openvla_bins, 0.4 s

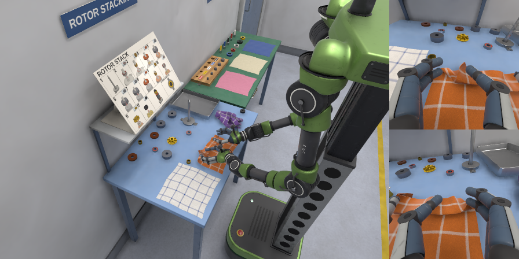R 136 38 1541, -85 -6 52, 44 -62 65, 44, tips 0 -31 145, 12 30 146, -12 30 146. L 59 135 1442, -85 -6 52, 44 -62 65, 43, tips 0 31 146, 12 -29 147, -12 -30 147. Base. Camera 1153, 2 -71 -70

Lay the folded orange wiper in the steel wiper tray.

138 126 125 124 134 121 95 128 128 128 128 128 128 128 128 128 135 130 120 124 134 122 94 128 128 128 128 129 128 128 129 128 128 128 128
